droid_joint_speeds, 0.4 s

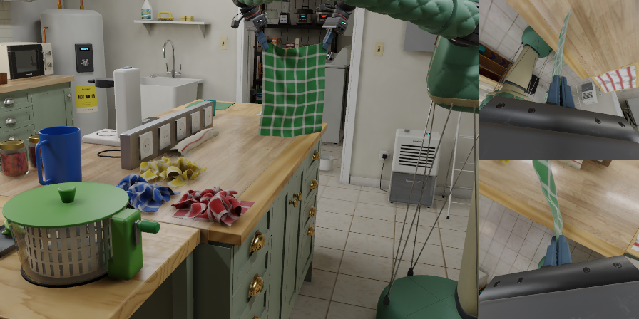R joints 109 35 -98 132 79 -68 63, 597 33 1305, 36 29 -89, 61 -79 -1, 2. L joints 107 41 -106 87 130 -90 -99, 808 194 1305, -36 -28 -89, 62 -79 0, 2. Torso joints 858. Base. Camera 304 2046 1400, 29 -91 -28, -95 -31 2

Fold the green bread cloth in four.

[0.02, -0.46, 0.02, -0.18, -0.06, -0.29, 0.82, 1.00, -0.05, -0.18, 0.02, -0.25, -0.10, -0.26, -0.57, 1.00, 0.000, 0.000, 0.000, 0.000]
